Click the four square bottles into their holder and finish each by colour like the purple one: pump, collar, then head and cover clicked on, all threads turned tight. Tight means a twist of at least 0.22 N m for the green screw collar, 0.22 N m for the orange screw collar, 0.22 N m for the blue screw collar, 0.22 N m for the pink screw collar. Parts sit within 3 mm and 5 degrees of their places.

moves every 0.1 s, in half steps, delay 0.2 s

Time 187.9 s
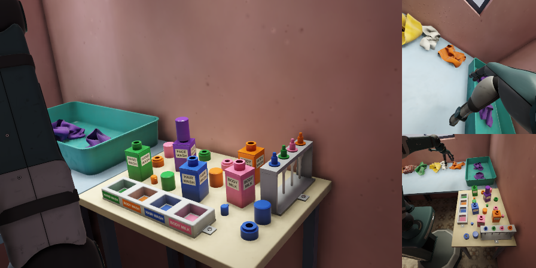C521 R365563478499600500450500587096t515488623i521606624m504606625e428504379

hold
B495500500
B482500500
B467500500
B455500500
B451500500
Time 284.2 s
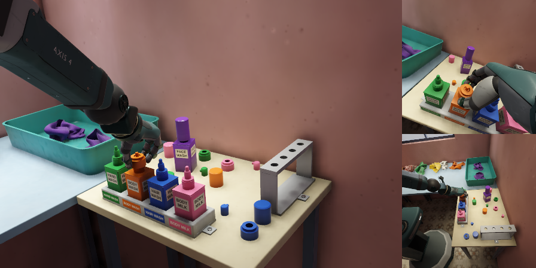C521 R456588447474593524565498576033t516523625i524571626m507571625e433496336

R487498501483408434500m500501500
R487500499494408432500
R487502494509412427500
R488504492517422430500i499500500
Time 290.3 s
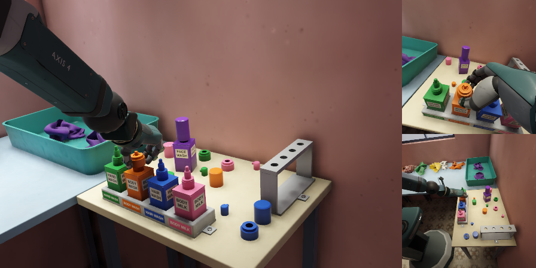C521 R456588447469588536574499567032t514524624i524572626m507569624e433496335

R488498507471410438500m500502500
R486498503483408434500t500498500
R487500499494408432500t501498500i500499500
R487504494509412427500m500501501
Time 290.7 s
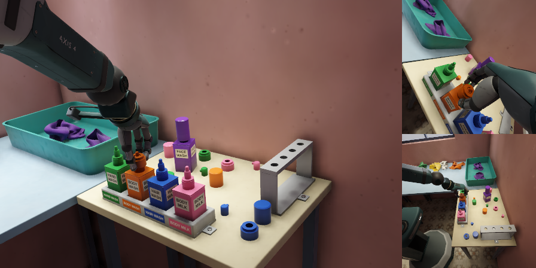C521 R456588448503600500519499598037t514522624i524575626m507573624e434496341

R488504492517422430500
R493502493513454454500
R497502498505484484500
hold
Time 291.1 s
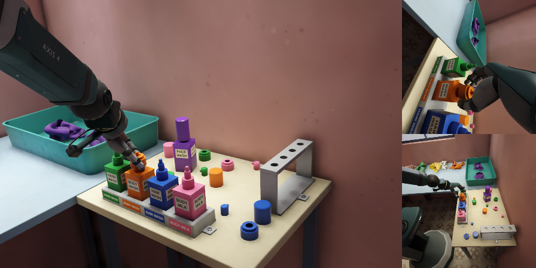C521 R455588447547585522459500591039t515520624i524575626m507574625e432496337

hold
R500498500499502502500t500505500i500493500m500495500
R502498501497504505500
R503498502494512513500i500493499m500495500
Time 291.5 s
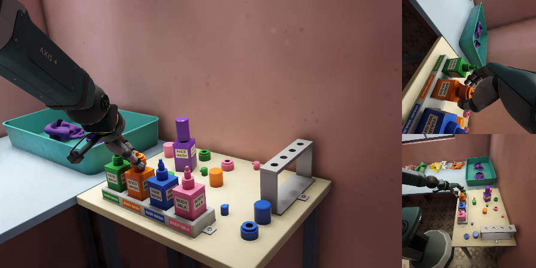C521 R455588447549584524457500590039t515520624i524574626m507574625e432496336

R504498505491526525500t501500500i499497499m500499500
R507498504488548545500t501506499i499496499m500498499
R508498505490570560500t502512498i499495499m500496498
R511498505496582564500t502514497i499494499m499495498
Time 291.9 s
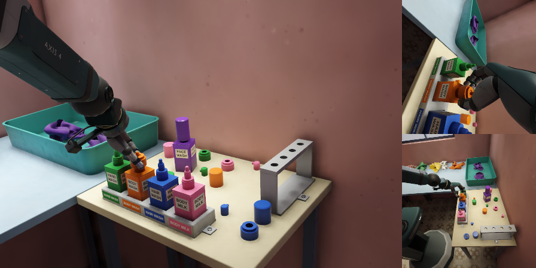C521 R455588447539591513471499596033t514521624i524569625m507570626e432496338

R512498500505586563500m499494498
R512500496516586560500t501513497i499493498m500493498
R512502493527586558500
R508504488540582557500
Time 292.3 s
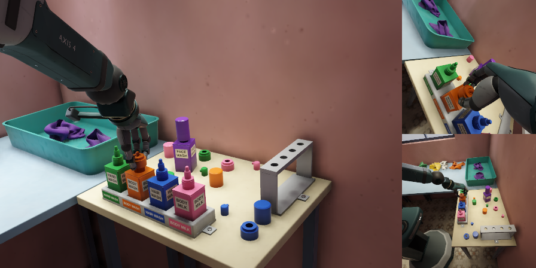C521 R456588448495600502532500595029t515524624i524568626m506570625e434497341

R506506487546572554500
R504504491530542534500
R502502497511514512500
hold
